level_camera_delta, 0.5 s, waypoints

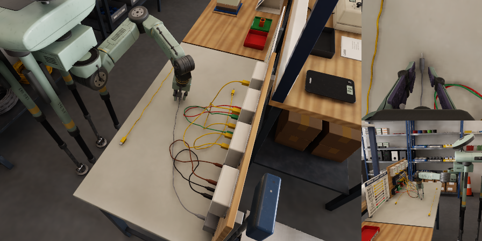R -3 831 796, -7 98 20, 98 10 -15, 31. Base. Camera 1664, 0 79 61, 100 0 0

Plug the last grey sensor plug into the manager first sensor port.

R499515500500500500490
